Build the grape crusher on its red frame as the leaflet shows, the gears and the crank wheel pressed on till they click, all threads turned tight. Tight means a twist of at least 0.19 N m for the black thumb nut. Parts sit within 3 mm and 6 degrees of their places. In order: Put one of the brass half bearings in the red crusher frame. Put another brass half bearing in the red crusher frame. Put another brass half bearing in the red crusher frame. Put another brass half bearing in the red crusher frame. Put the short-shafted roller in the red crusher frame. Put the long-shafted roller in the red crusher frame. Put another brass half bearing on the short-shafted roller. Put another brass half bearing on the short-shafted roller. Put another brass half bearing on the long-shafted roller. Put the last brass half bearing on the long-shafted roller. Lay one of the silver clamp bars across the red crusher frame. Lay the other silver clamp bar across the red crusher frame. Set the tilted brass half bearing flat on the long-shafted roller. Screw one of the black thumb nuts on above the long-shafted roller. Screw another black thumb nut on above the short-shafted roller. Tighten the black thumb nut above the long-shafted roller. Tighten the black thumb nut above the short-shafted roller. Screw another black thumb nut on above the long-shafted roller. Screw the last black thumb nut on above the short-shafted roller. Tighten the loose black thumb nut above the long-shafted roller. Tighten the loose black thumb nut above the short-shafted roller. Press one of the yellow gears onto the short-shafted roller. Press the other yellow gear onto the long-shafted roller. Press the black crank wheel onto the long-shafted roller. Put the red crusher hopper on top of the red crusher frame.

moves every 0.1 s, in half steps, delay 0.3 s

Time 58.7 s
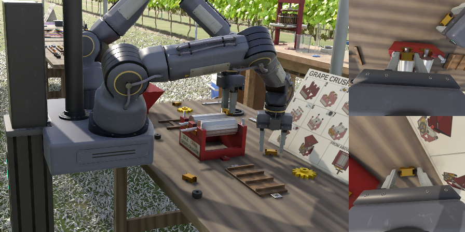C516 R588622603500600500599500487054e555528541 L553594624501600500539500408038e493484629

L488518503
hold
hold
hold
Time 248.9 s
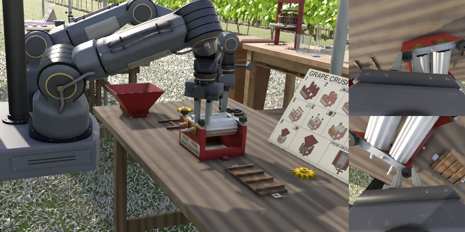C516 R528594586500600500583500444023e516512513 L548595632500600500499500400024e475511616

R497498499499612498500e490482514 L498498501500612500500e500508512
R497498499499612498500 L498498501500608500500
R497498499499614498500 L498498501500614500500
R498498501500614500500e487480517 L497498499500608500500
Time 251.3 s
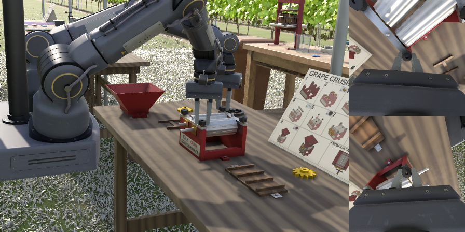C516 R528595586500600499400500502023e507497522 L549595633500600500407500536023e474512624

R499498498500390500500
R497500499500392500500e517528486
R497500499498392501500
R497498499498392501500
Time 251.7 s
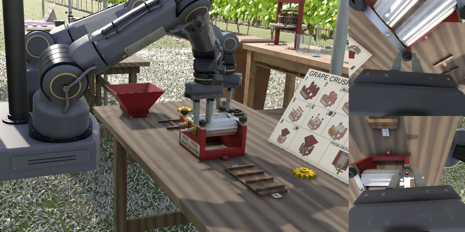C516 R528594586500600499417500445033e509500519 L549595633500600500407500536023e474512624

R497498499501390502500e515528490
R497498499501390502500
R499500498500392500500e513528491
R498500501500390500500
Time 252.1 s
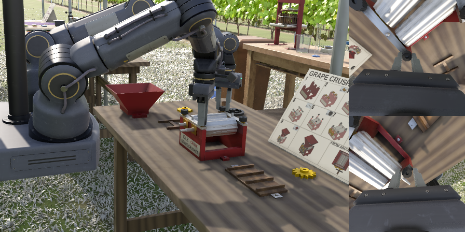C516 R528594586500600499484499401033e512505516 L549595633500600500407500536023e474512624

R497498499500390500500e513528494
R497498499500392500500
R497500499500390500500e510526494
R497498499500392500500
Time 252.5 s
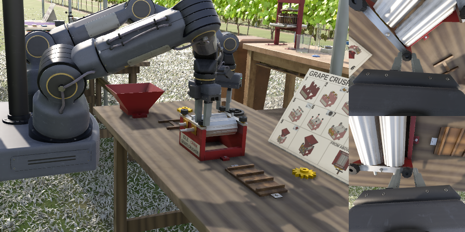C516 R528595586500600500562500422033e515510514 L549595633500600500407500536023e474512624

R499498498498388501500e510526496
R497498499500390500500
R497500499500390500500e508524497
R497498499500390500500
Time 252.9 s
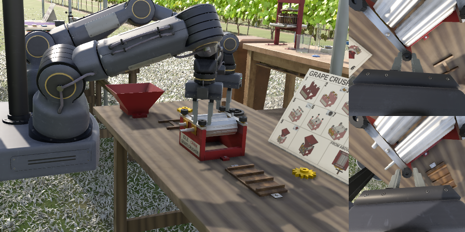C516 R528595586500600500600500492033e517515512 L549595633500600500407500536023e474512624

R500498500500392500500e506522498
R498498501500392500500
R497500499500396500500e506520498
R497498499500438500500
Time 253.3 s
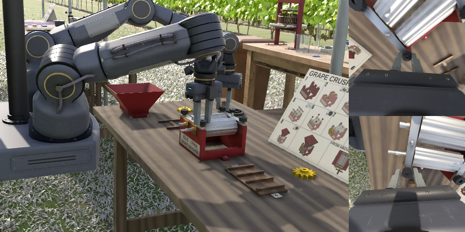C516 R528594586500600499572501569033e518519510 L549595633500600500407500536023e474512624

R497500499500480500500
R497498499
hold
hold
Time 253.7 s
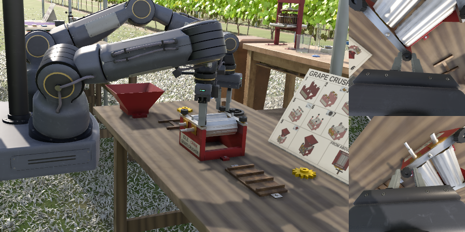C516 R528594586500600499513501599033e519522510 L549595633500600500407500536023e474511624

hold
R497498499500508500467
R497498499500524500500
R498498501499558498500e499496506
R498500501499590498500
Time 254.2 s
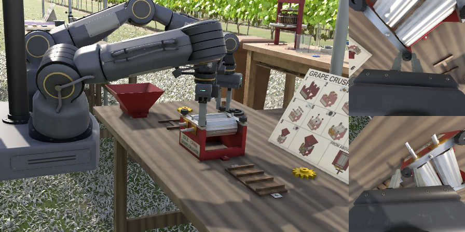C516 R528594586500600499513501599033e519522510 L549595633500600500407499536023e474512624

R497500499500604500500
R498500501502608499500e496486505
R498500501501608497500
R498500501501606497500e495486508
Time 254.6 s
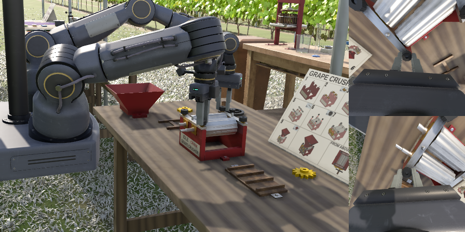C516 R528594586500600499559501581023e519521510 L549595633500600501407499536023e474512624

R498500501502610499500
R497500499502610499500e494484506
R499500498500610500500
R497500499500606500500e493484512
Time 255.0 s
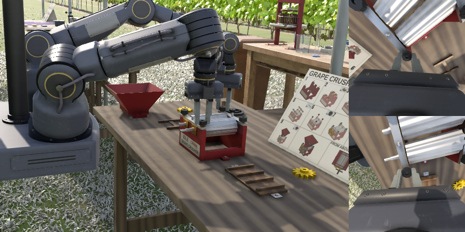C516 R528594587500600499599500515024e518517511 L549595633500600501407499536023e474512624

R497498499500608500500
R497498499500608500500e492484510
R497498499499608498500
R497498499499602498500e493484512
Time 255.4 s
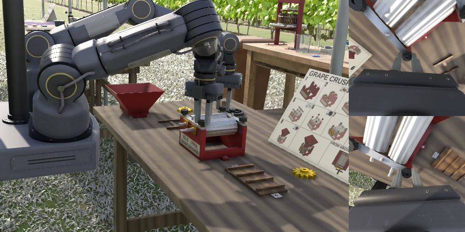C516 R528595586500600499579500439024e516512513 L549595633500600501407499536023e474512624

R497498499502566499500
R497498499502524499500
hold
hold
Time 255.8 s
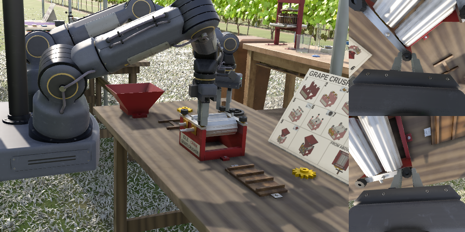C516 R528595586500600499518499402024e514508515 L549595633499600501407499536023e474512624

R498498501500526500500
R498498501500544500500
R497498499500534500500
hold
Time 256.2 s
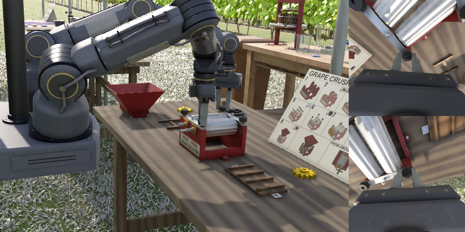C516 R528595586500600500512500401023e514507515 L549595633499600501407499536023e474512624

hold
R497498499500500500520 L496498498499502498519
hold
hold
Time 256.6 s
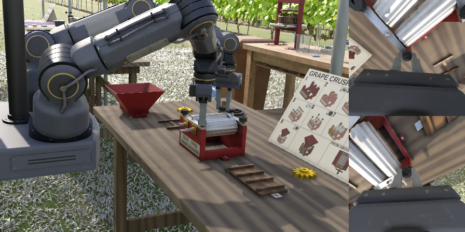C516 R528595586500600500492500400022e513506516 L549595633499600501407499536023e474512624

hold
hold
hold
R498498501 L497498502
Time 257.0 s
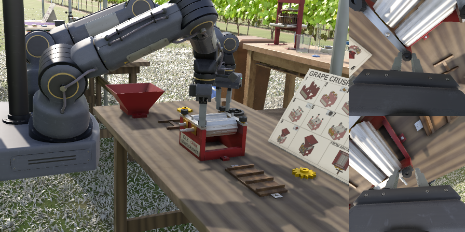C516 R528595586500600500492500400042e513506516 L548595632500600501407499536030e474511624

R498484501500502500500 L498486501
R499468498502506499500 L497470502
R504454491505522497500e488476477 L490456518505502497500
R510450479510540496500e482470461 L482454542511504495500
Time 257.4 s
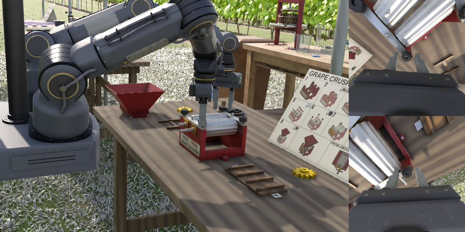C516 R528594586500600500491499400042e513506516 L548594632500600500407500537042e474511624

R531470452514556496500e480470439 L468476577515504493500
R554496428518566495500e482478426 L456504606516504492500
R575512428521570499500e489496434 L450518622516504492500
R591520442522570500500e499514451 L449520625516506492500
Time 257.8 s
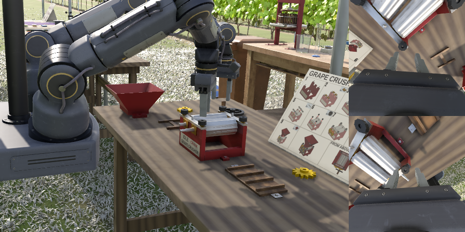C516 R530585583503600505470505405042e510500511 L546586639503600505408500539042e471505625

R599524458523568502500e510528467 L451522624516506492500
R605526464524568504500e518536477 L449522625516504492500
R607526467523566507500e523544483 L446522624516504492500
R609526466524566508500e526552488 L449520625518504491500
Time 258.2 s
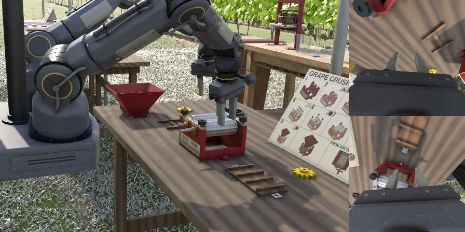C516 R548588569509598517426518435042e507498497 L536590666509598517409501542042e463499634

R610526468527566509500e525560491 L447522626518504491500
R608526469528564511500 L450520622516504492500
R605526471527562513500 L450522619517504494500
R602528473529560515500 L455522619517504494500
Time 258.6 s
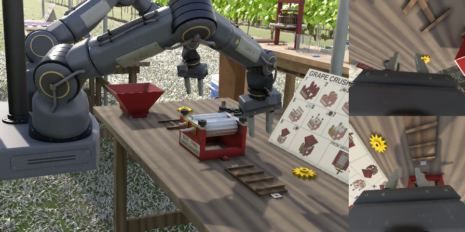C516 R572594561515595529404520483042e511507492 L525595693516594529411501545042e457498644

R580534487526552514500 L469532596515504493500
R557538499522544512500 L482536576513502494500
R531534511514526508500 L496534545
R513526513506510501500 L504526521503502498500e514534510
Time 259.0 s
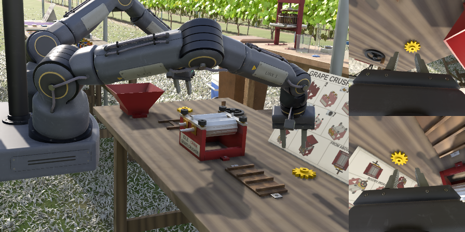C516 R594601555521589540405508532042e517522493 L516600719522589540412500548042e452502655

R504514510502504499500 L503516508
R499504506 L500504500502500499500
hold
R497498499
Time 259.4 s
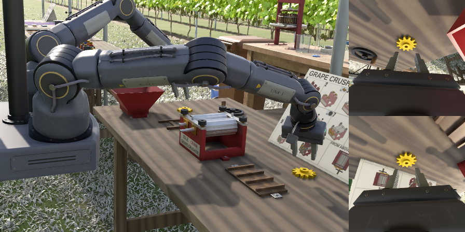C516 R601608557524587544412500548042e520532497 L515608728524587543413500550042e452511660

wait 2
L499498498
hold
L499498498
hold
L499498498
hold
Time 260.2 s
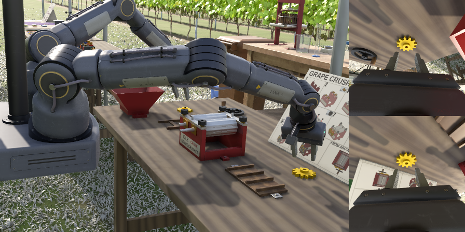C516 R601608557524587544412500548042e520533498 L515608728524587544413500549042e453511660

R497498499 L500502500
L500508504
L504518510
L507530515
L509540518
L511540521
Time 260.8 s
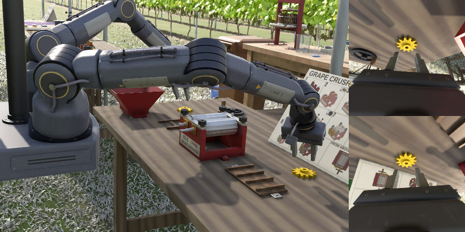C516 R601608557524587544412500548042e520532498 L516609729524587544413500549042e453512660

L509534518
L505522511500498500500
L503512505
hold
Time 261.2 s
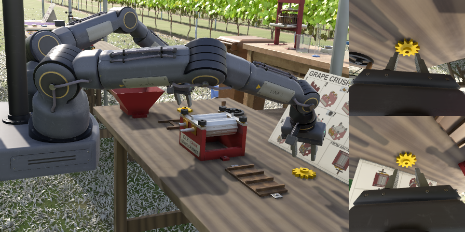C516 R601608557524587544412500548042e520532498 L519618733524587544413500549042e455522663

hold
hold
L497498499500500500460
L497498499500500500460
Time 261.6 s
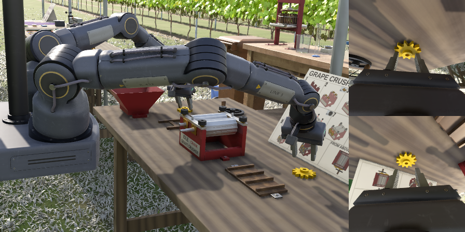C516 R601608557524587544412500548042e520532498 L519621734524587544413500549042e456527664

L497498499500500500460
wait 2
L498498497501500497469
hold
L497498499500500500500
L498490501
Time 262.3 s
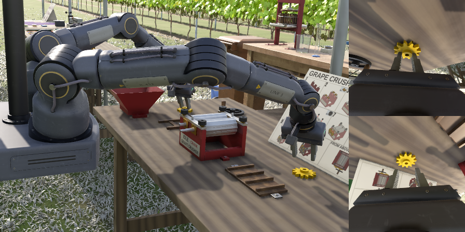C516 R601608557524587544412500548042e520532498 L519621734524587544413499549025e456527664

L499474498
L500452488499498498500
L502438473494494494500
L508440438485488488500
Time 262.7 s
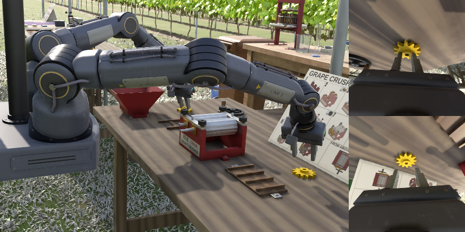C516 R601608557524587544412500548042e520532498 L519620734524587544413500548023e456527664

L516460395477478482500
L517478366471470476500
L512488359468466475500e504438450
L502494359467464478500
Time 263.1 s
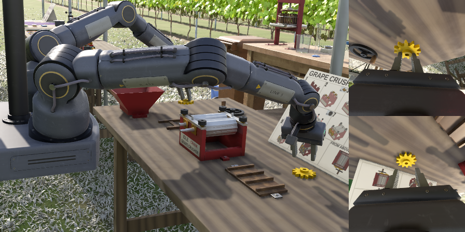C516 R601608557524587544412500548042e520532498 L520609728526588540410507544023e454515662

L492498361468462483500
L479500359466458484500
L467504367470454486500
L454506373471450488500
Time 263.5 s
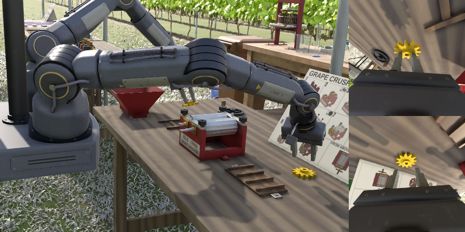C516 R601608557524587544412500548042e520533498 L523606698533590528406530517023e454500651

L445506381474448488500
L436504389475444487500
L430504390478440483500
L430502402480438480500
